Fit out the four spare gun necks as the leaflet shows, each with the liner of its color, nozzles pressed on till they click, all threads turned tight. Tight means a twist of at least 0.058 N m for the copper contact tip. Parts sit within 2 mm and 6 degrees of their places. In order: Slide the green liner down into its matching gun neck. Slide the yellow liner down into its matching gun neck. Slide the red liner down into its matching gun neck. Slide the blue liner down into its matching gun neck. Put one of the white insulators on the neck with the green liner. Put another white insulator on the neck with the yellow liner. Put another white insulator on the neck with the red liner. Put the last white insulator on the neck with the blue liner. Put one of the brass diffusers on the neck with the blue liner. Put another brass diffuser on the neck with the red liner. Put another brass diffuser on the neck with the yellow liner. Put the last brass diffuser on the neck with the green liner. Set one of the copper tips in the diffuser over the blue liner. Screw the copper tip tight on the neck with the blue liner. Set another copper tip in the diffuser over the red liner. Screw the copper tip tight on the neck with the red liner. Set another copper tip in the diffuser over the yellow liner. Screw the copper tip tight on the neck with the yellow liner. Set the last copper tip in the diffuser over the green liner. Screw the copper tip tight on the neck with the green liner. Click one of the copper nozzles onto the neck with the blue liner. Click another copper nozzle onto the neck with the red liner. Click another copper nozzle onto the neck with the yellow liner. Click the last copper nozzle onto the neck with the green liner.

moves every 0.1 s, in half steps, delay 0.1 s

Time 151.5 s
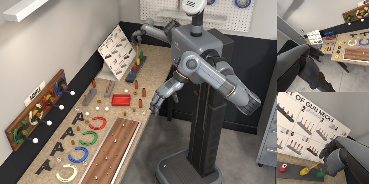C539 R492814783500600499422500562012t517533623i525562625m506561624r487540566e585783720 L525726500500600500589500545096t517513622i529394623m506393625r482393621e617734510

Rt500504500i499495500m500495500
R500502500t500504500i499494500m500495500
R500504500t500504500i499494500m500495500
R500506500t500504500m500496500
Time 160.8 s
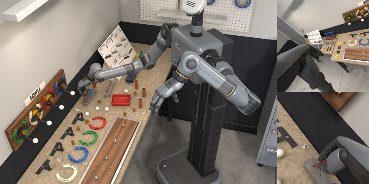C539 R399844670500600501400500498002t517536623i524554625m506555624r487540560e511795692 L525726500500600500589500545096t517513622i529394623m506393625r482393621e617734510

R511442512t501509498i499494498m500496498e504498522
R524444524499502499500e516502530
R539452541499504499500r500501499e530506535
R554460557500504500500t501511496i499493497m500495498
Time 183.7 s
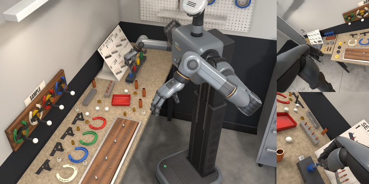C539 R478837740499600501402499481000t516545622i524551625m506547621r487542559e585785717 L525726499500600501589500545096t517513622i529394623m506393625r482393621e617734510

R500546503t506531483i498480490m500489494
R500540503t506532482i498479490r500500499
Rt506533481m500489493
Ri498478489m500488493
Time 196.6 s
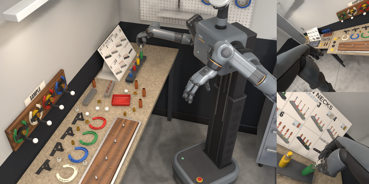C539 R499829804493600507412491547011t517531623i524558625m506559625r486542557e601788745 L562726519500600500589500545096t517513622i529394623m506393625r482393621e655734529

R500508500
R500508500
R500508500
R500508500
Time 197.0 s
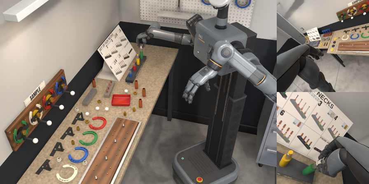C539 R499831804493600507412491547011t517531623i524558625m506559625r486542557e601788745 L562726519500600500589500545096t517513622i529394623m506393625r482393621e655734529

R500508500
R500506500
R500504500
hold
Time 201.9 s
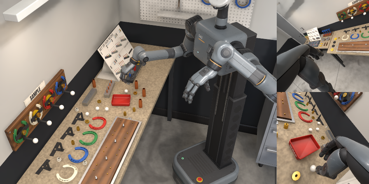C539 R474837697501600500408501461027t517525623i525568625m506569625r487540566e582797732 L562726519500600500589500545096t517513622i529394623m506393625r482393621e655734529

hold
hold
B500500504
B500500515
B500500532
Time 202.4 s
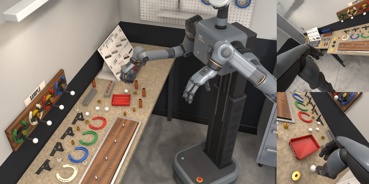C539 R474837697501600500408501461027t517525623i525568625m506569625r487540566e582797732 L562726519500600500589500545096t517513622i529394623m506393625r482393621e655734529

R501498499i500501500 L504500498 B500500549
R501498496 L507500495 B500500561
R503498494 B500500567
B500500569
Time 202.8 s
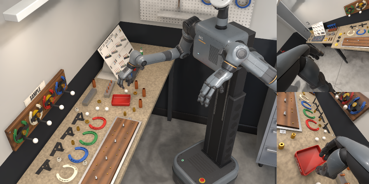C539 R470837677501600500414501449028t517525623i525569625m506569625r487540566e572797726 L581726512500600500583500556096t517513622i529394623m506393625r482393621e671734534

B500500567
B500500562
B500500552
B500500539
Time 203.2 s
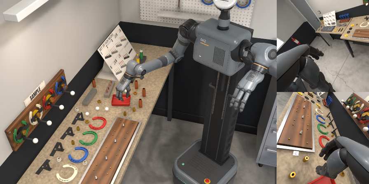C539 R470837645500600500426501433028t517525623i526569625m506569625r487540566e559798714 L612726505500600501570500572096t517513622i529394623m506393625r482393621e695734546

R499500501 B500500523
R497500503 L496500502 B501500508
L493500502 B506500499
R497502503 B516500496
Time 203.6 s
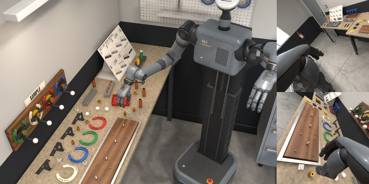C539 R471837632500600501432501427028t517525623i526569625m506569625r487540566e554797708 L624726505500600501563500577096t517513622i529394623m506393625r482393621e704734552

B526500495
B535500494
B544500493
B551500493
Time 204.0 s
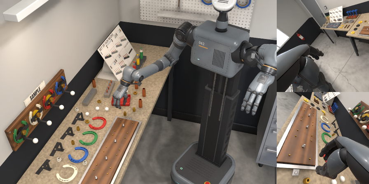C539 R464836628500600500431500428028t517525623i526569625m506569625r487540566e549797701 L616725498500600500564500577096t517513622i529394623m506393625r482393621e696734543

B557500492
B562499491
B565499490
B567499491
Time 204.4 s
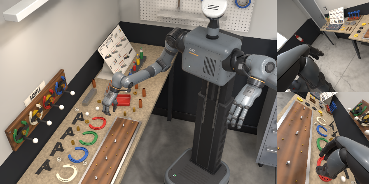C539 R448837612500600500429500430028t517525623i526569625m506569625r487540566e534797684 L596726479500600500566500575096t517513622i529394623m506393625r482393621e677734522

B568500492
B567499492
B564499491
B559499491
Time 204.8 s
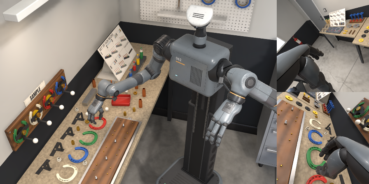C539 R427837594500600500427501432028t517525623i526569625m506569625r487540566e515797664 L571726456500600501568500573096t517513622i529394623m506393625r482393621e654734499

B554500494
B548500495
B540500495
B531500494
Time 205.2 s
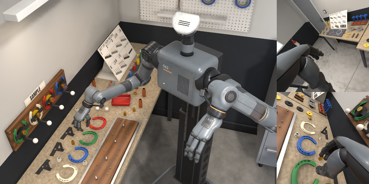C539 R409837580501600501426501433028t517525623i526569625m506569625r487540566e500797648 L550726439500600501570499572096t517513622i529394623m506393625r482393621e635734480

B522500496
B512500498
hold
hold
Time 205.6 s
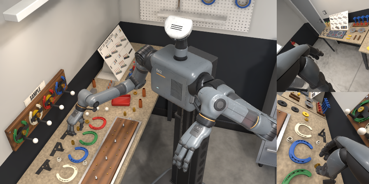C539 R402837574501600501425501434028t517525623i526569625m506569625r487540566e493797642 L541726432500600501571499571096t517513622i529394623m506393625r482393621e626734471

hold
hold
hold
hold
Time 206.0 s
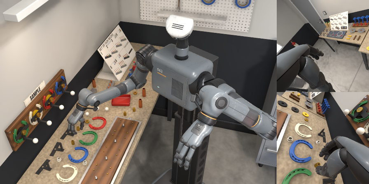C539 R403837576500600500425500434028t517525623i526569625m506569625r487540566e493797642 L542726433500600500571500571096t517513622i529394623m506393625r482393621e626734472

hold
hold
hold
hold
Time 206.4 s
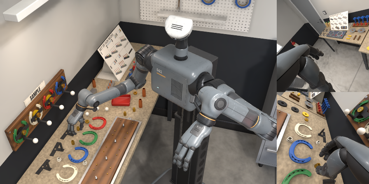C539 R402837575500600500425501434028t517525623i526569625m506569625r487540566e493797642 L542726433500600501571500571096t517513622i529394623m506393625r482393621e626734472

R485508484500516500500
R471516466500532500500
R462524447500538500500
R453530433500538500500
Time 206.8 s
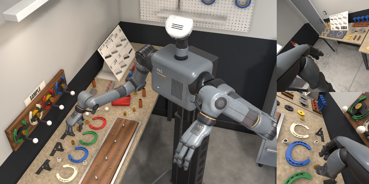C539 R400838572501600500418501443028t517525623i526569625m506569625r487540566e492800636 L542726433500600500571500571096t517513622i529394623m506393625r482393621e626734472

R450534425501538501500
R447532422501536501500
R447524428500532503500
R445514439500526503500
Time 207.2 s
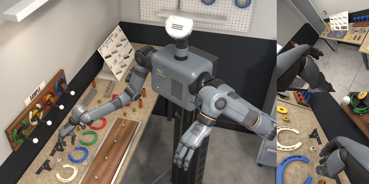C539 R389845556502600500405502468028t517525623i526569625m506569625r487540566e485802616 L542726433500600500571500571096t517513622i529394623m506393625r482393621e626734472

R447506460499516501500
R452500481
R469512496
R489526501
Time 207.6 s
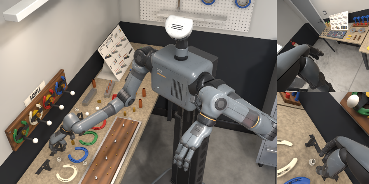C539 R378847547501600500402501481028t517525623i526569625m506569625r487540566e476799603 L542726432500600500571500571096t517513622i529394623m506393625r482393621e626734472

R500522500
hold
R500500500
hold
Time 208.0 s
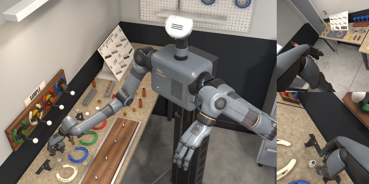C539 R376851547501600500402501481028t517525623i526569625m506569625r487540566e474798602 L542726433500600500571500571096t517513622i529394623m506393625r482393621e626734472

hold
hold
R497512492
R494526483
R496538486
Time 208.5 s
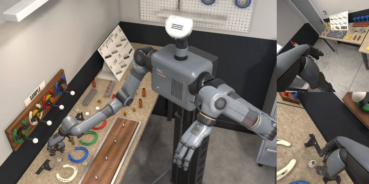C539 R376852546501600500402500481028t517525623i526569625m506569625r487540566e474798602 L542726433500600500571500571096t517513622i529394623m506393625r482393621e626734472

R498544493
R500540497
R500528500t500503500i500496500m500497500
R500516503t500505500i499493500m500495500
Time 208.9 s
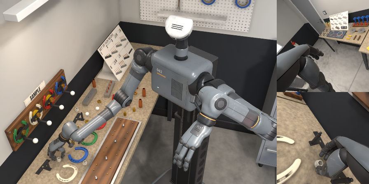C539 R375861544501600500402501481028t517525623i526569625m506569625r487540566e473796598 L542726432500600500571500571096t517513622i529394623m506393625r482393621e626734472

R501508501m500495500
R500502500t500504500i499493499m500494500
Rt500504500i499493499m500494500
Rm500494500
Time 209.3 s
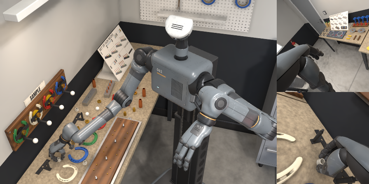C539 R375863544501600500402501481016t517530623i525562625m506563625r487540566e472796598 L542726433500600500571500571096t517513622i529394623m506393625r482393621e626734472

Rt500499500i500500499m500494500
Rt500505498i500498499m500498498
Rt501511497i500496499m500497498r500500497
R500500500t501510497m500499498
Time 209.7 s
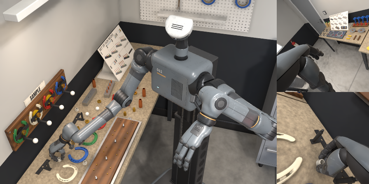C539 R375863544501600500402500481014t517529624i525559624m506558625r487540566e472796598 L542726433500600500571500571096t517513622i529394623m506393625r482393621e626734472

Rm500497498r500500497
Rt500509498i500495498m500496498r500500497
Rt500508498m500495498r500500497
R500498500r500500497
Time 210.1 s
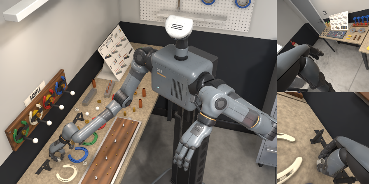C539 R375863544501600500402500481012t517531623i525559625m506560625r487540563e472796598 L542726433500600500571500571096t517513622i529394623m506393625r482393621e626734472

R504480501r500500497
R514460505
R533442511t501508498r500501498
R550430519
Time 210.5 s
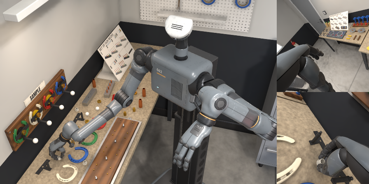C539 R376859545501600499402500481012t517531623i525559624m506560625r487540559e474797600 L541726433500600501571500571096t517513622i529394623m506393625r482393621e626734472

R560430530t502510497i500494498r500501499e548522549
R563438541t502512497m500494497r500501499e543518560
R559450557501494499500i499493498r500501499
R556458572501488499500r500501499
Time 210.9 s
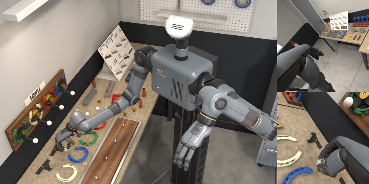C539 R389844551500600499402500481012t517531623i525559624m506559625r487542557e484802610 L542726433500600501571500571096t517513622i529394623m506393625r482393621e626734472

R552462585501482499500
R550466591501478499500
R546470595501476499500
R543474598500476497500
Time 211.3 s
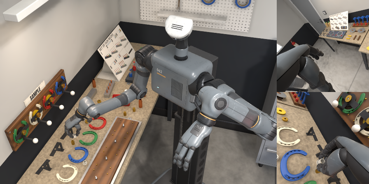C539 R400836568500600500405500469012t517531623i525559625m506559625r486543556e496803627 L542726433500600501571500571096t517513622i529394623m506393625r482393621e626734472

R542476600500476497500
R542478600500476500500e548458592
R539480600500478500500
R537480599501480499500
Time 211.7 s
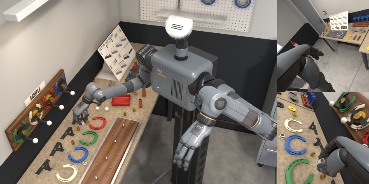C539 R410830590500600500412500452012t517531623i525559625m506559625r486543556e507797647 L542726433500600501571500571096t517513622i529394623m506393625r482393621e626734472

R535482599501486499500
R530486598
R524490589
R518492573
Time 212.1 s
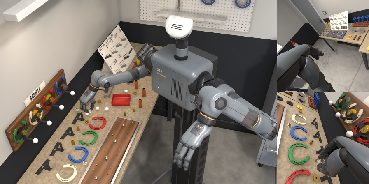C539 R417827611500600501417500444012t517531623i525559625m506559625r486543556e518786661 L542726433500600500571500571096t517513622i529394623m506393625r482393621e626734472

R511496542
hold
hold
R499502499
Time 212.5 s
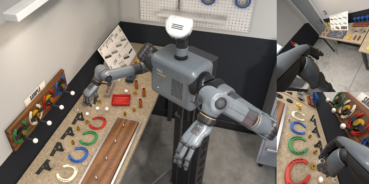C539 R420825622500600500417500444012t517531623i525559625m506559625r486543556e524781665 L542726433500600500571500571096t517513622i529394623m506393625r482393621e626734472

hold
hold
B501500497
B503500488
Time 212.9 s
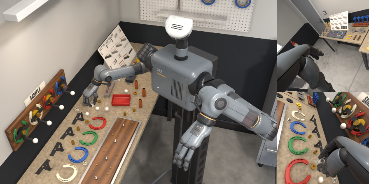C539 R420826621500600501417501444012t517531623i525559625m506559625r486543556e523781665 L542726433500600500571500571096t517513622i529394623m506393625r482393621e626734472

B505500474
L494502497 B508500460
R499502501 B511499449
R497502503 L493500502 B514499440
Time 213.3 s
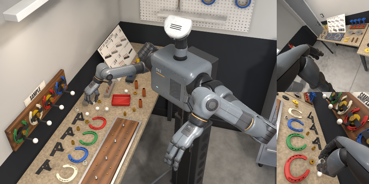C539 R422825629500600501414501449012t517531623i525559625m506559625r486543556e527781665 L531726433500600500575500566096t517513622i529394623m506393625r482393621e617734466

B515499434
B516499429
B517499425
R501500501 B517499424
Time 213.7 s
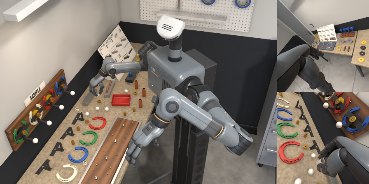C539 R428826651501600501406501467012t517531623i525559625m506559625r486543556e539781666 L496726437500600501587500550096t517513622i529394623m506393625r482393621e588734453

B517499426
B516499430
B514499436
B512499445
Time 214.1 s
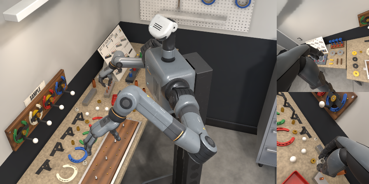C539 R440826674501600501401501489012t517531623i525559625m506559625r486543556e552781663 L459726450500600500596500529096t517513622i529394623m506393625r482393621e552734445

B510499456
R501498499t501511497i499492497 L504498498 B507499469
B504500482
hold
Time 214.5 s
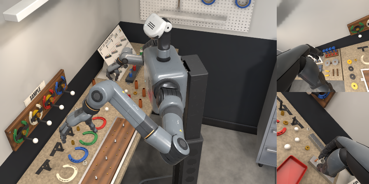C539 R451826687501600500400501503012t517531623i525559624m506559625r486543556e560781661 L437726463501600500599499515096t517513622i529394623m506393625r482393621e529734444

R500498497 L506500497
hold
hold
hold
